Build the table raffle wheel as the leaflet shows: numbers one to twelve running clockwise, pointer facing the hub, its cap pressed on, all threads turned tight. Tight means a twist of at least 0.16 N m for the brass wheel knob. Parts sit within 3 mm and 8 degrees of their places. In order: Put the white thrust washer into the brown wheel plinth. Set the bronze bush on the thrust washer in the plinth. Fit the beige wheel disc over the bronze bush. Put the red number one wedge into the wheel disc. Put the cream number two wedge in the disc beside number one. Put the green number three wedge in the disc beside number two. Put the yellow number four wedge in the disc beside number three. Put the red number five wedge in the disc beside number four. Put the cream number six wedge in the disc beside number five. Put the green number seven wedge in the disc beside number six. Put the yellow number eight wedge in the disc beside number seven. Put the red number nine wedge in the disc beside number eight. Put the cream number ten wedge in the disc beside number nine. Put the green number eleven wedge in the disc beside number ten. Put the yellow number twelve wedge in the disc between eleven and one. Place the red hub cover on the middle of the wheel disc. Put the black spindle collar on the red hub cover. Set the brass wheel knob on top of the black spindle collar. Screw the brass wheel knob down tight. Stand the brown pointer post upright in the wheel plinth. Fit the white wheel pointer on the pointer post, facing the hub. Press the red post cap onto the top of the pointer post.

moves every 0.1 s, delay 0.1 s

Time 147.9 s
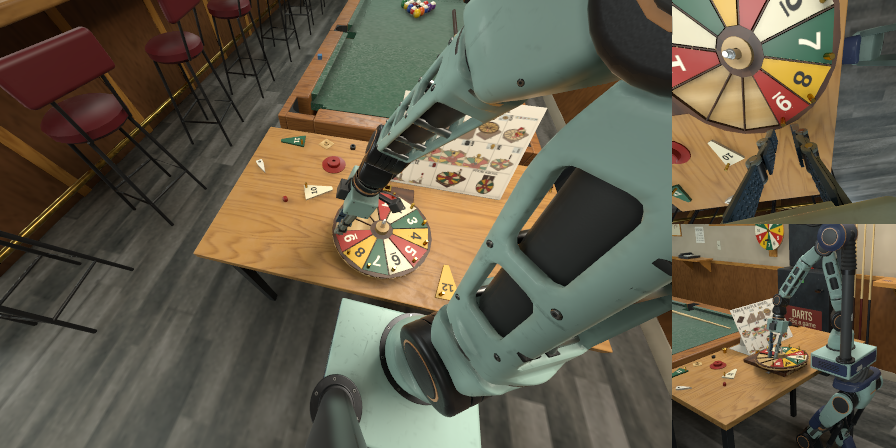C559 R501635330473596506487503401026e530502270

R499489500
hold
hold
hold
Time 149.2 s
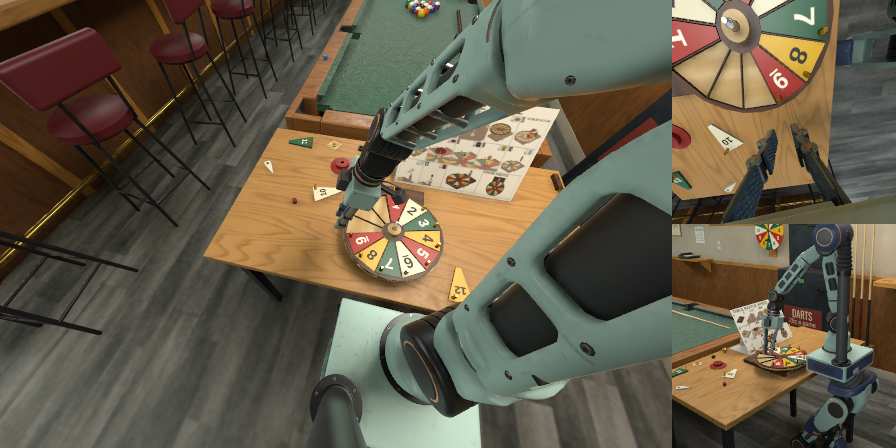C559 R500630330473596506487502401026e532501265

B500534500
B500535500
B500536500
B500535500
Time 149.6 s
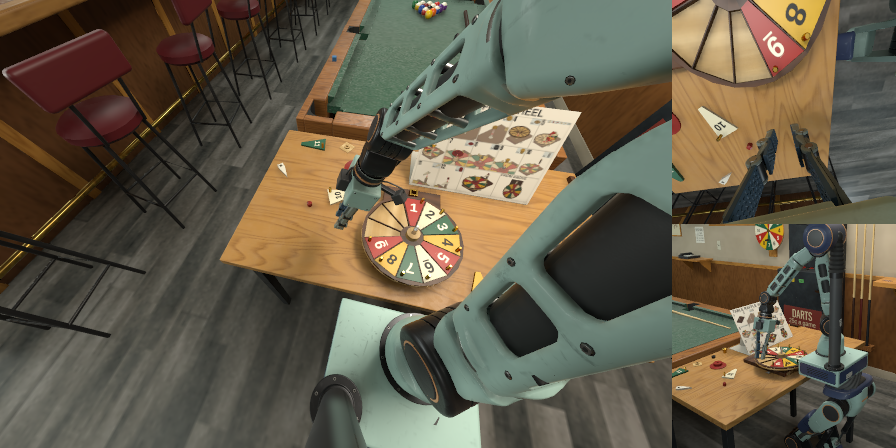C559 R500630330473596506488502401026e532501265

B501535500
B501535500
B500532500
B500529500
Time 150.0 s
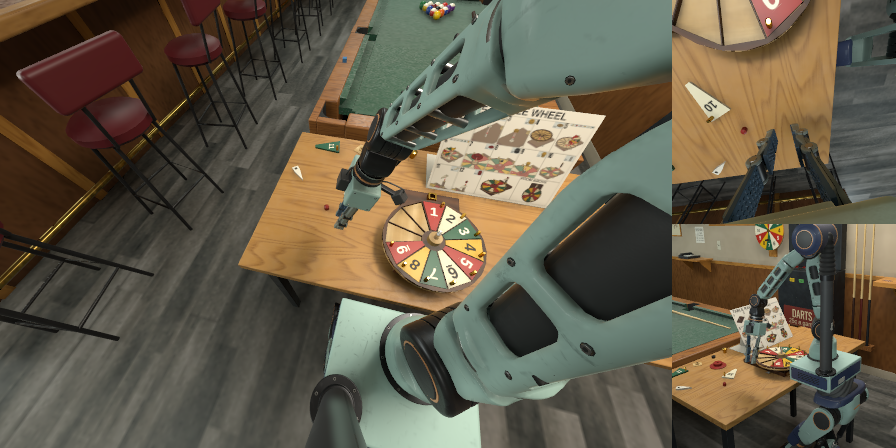C559 R501630330473596506487502401026e532501265

B500527500
B500523500
B500519500
B500514500
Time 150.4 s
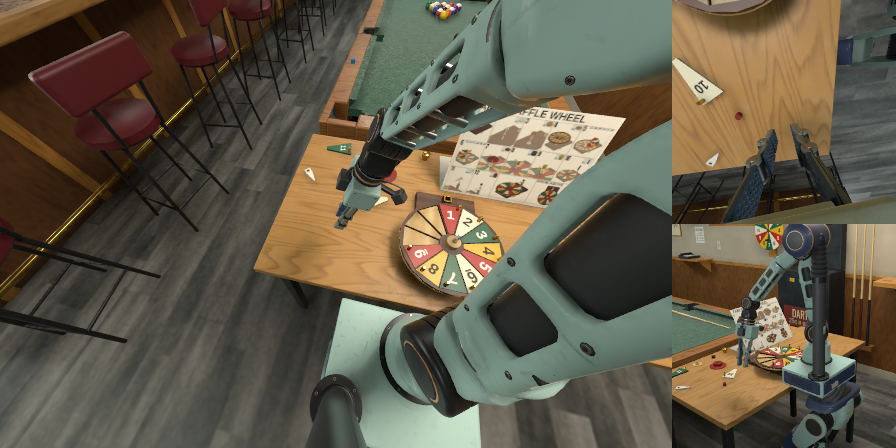C559 R501630330473596506487502401026e532501265

B500509500
B500504500
hold
hold
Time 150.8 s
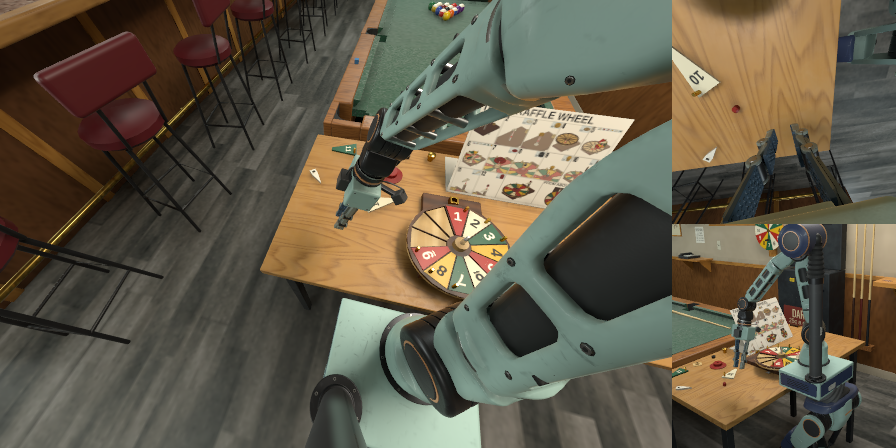C559 R501630330473596506487502401026e532501265

hold
R505497509500505499504
R510496519499511498500
R516500531499516497500
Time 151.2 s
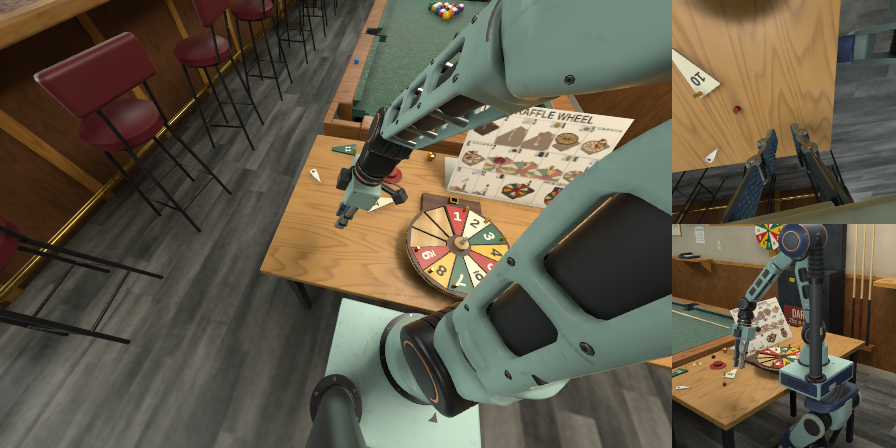C559 R501629332473596507485502401026e532501265

R522507540499519496500
R526512547498523495500
R526516549497527494500
R526520549496531494500
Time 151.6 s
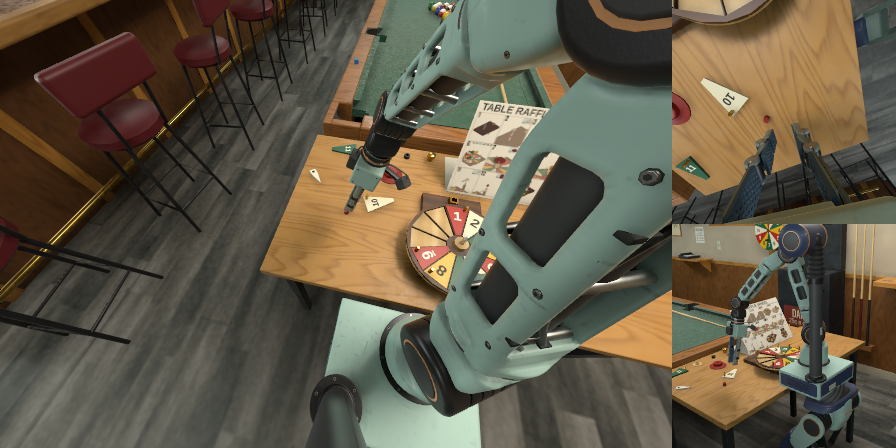C559 R510631348481598510457501410030e529504277

R526524547495535494500
R522525539494537494500e474527543
R517525532494538495500e473529538
R511521522495533496500e478526530
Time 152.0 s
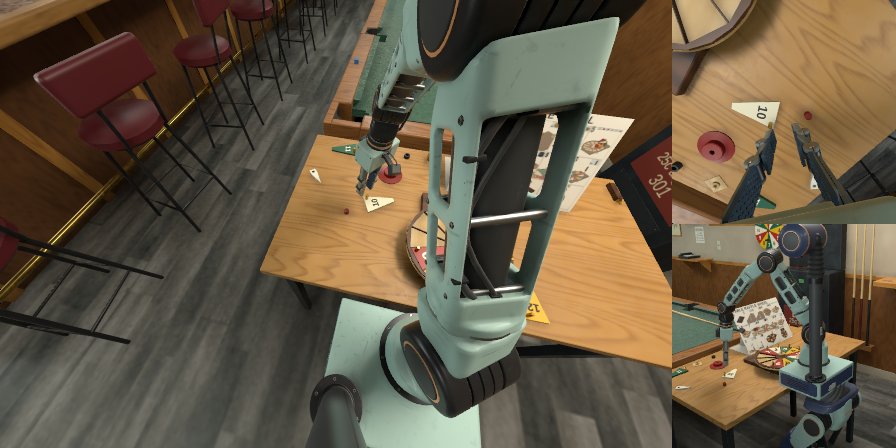C559 R522641368495600507418499443030e520514297

R507517512496525498500e485519520
R503512505498517499500e491513512
R500509501499510499500
R500505500
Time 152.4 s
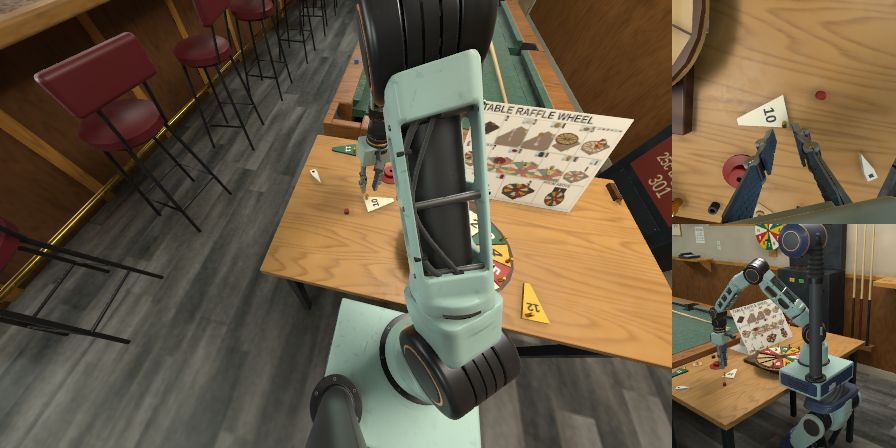C559 R525649375500600500402500479030e514524308

hold
hold
hold
R499507499
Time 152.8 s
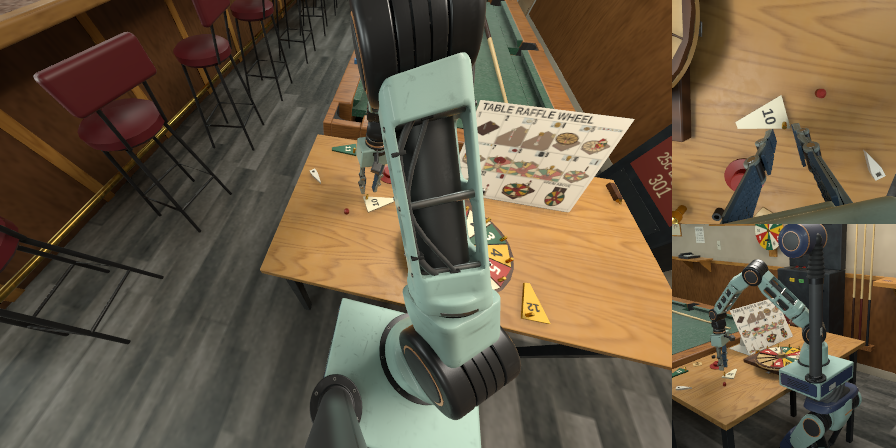C559 R525650375500600500401500483030e513525309

R499515499
R499519499
R499518499
R500514499
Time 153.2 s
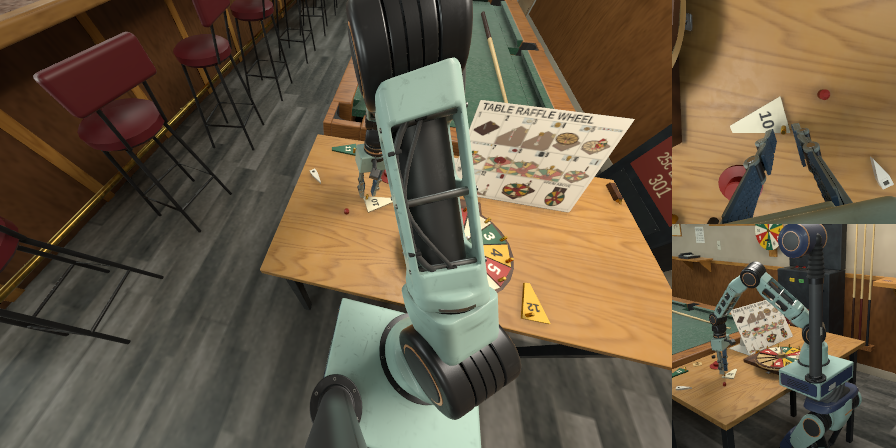C559 R525657374500600500401500483030e512527311

R501510500
hold
R500501500
R500500500500500501470
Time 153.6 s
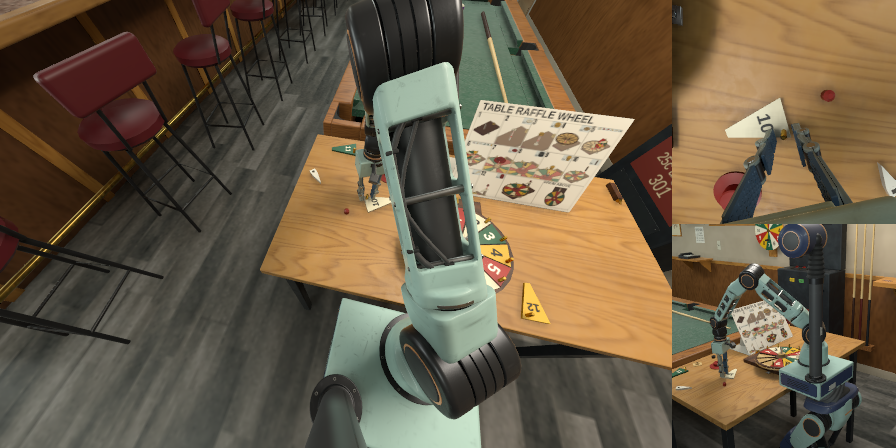C559 R525660374500600500401500483030e512529313

hold
hold
hold
hold
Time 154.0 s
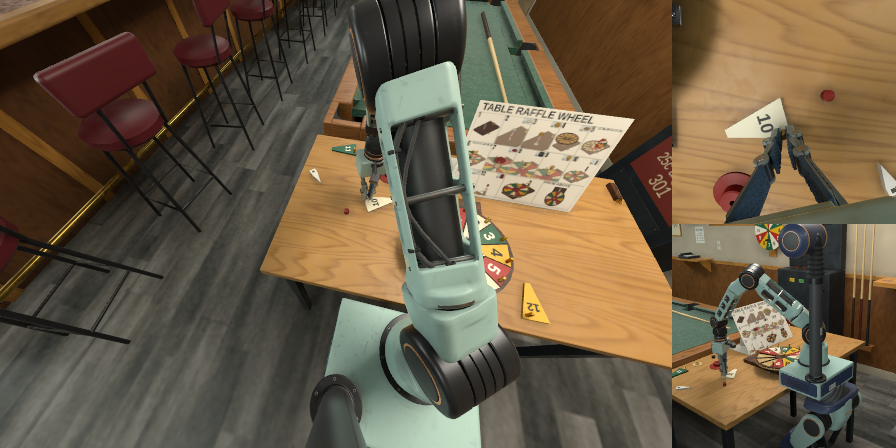C559 R525660374499600500401499483009e513529313

hold
hold
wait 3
R501488499500501500500
R503475496500503500500
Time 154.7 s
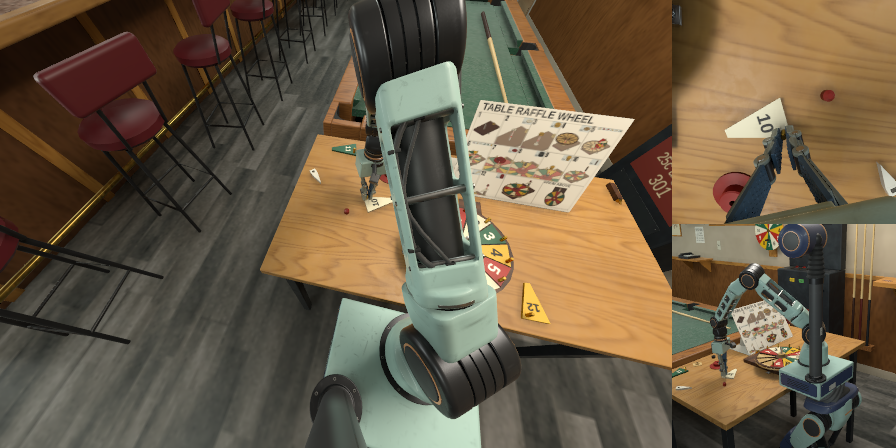C559 R525660374499600500401499483008e513529313

R509464488500505500500
R516458480500507500500
R522457472499508500500
R527459466499508500500
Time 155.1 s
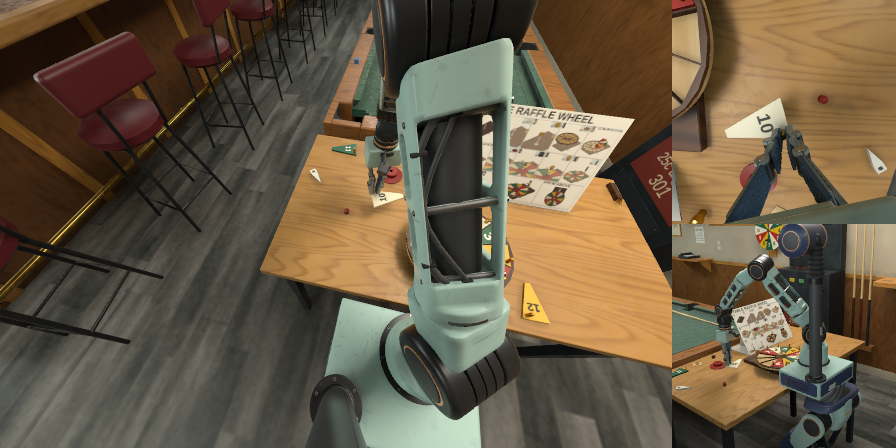C559 R530643368499600501400499492008e516519303

R531464462499509500500
R534468459499510500500
R534476457499510500500
R535485456499510500500
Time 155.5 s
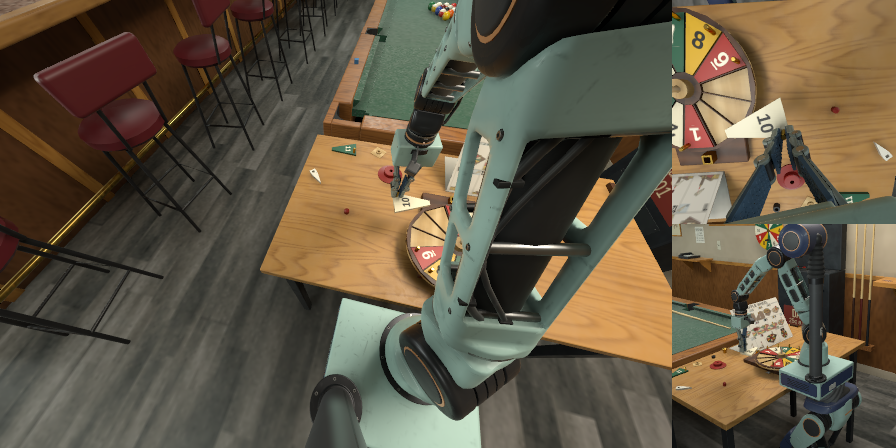C559 R544628351498600501400498506008e525507284

R533503460499510500500
R528520467499510500500
R518531479499508500500e496504515
R507532491499504500500
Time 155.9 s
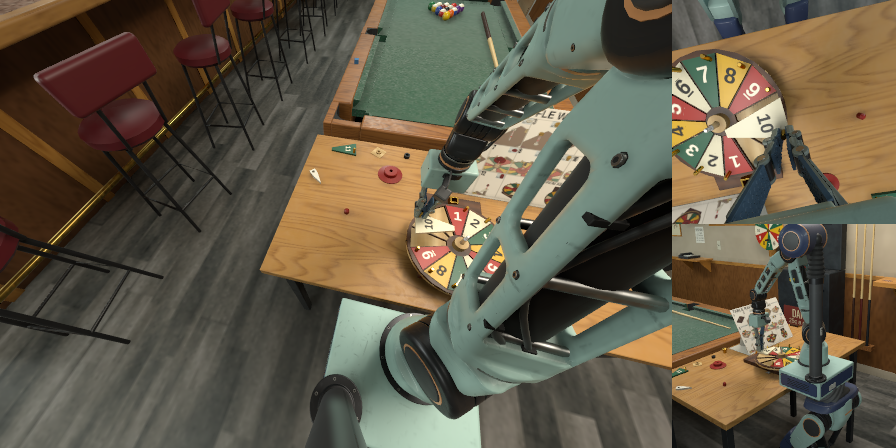C559 R556632334497600502402497521008e532503273

R501526498
R501517500
R500507500
hold
